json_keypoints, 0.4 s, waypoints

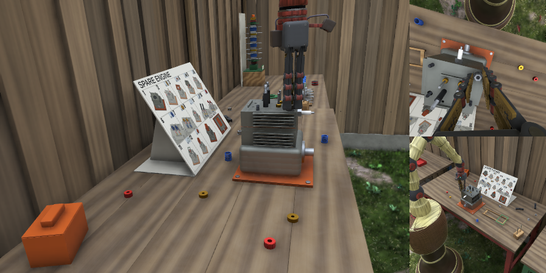R 490 -7 204, 0 0 -100, -29 96 0, 21. Base. Camera 446 755 381, 32 -89 -33, -95 -31 -7
{"arm": {"points": [490.9, -7.2, 324.3, 496.3, -26.9, 204.3, 484.3, 12.5, 204.3]}, "base": [0.0, 0.0, 0.000]}

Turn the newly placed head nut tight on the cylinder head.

{"arm": {"points": [491.5, -6.3, 323.9, 510.1, -14.5, 203.9, 472.0, 0.8, 204.0]}, "base": [0.1, 0.0, 0.000]}
